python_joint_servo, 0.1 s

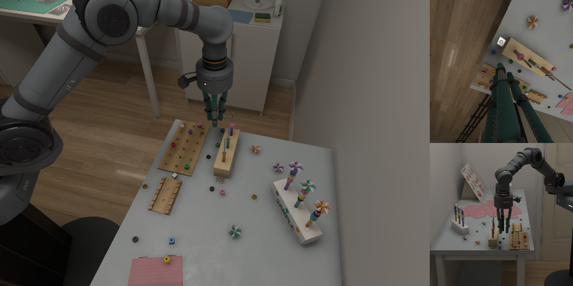R joints 0 -22 45 72 -20 72 -46, 639 173 95, 2 0 -100, 75 -66 1, 26. Torso joints 692. Base. Camera 536 -385 647, 12 63 -77, 99 -17 1
arm.servo_j([-0.004, -0.387, 0.790, 1.263, -0.355, 1.261, -0.802])
arm.gripper.move(0.026)
torso.move(0.692)
base.move(0.000, 0.000, 0.000)

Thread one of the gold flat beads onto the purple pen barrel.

arm.servo_j([0.027, -0.473, 0.789, 1.405, -0.301, 1.113, -0.931])
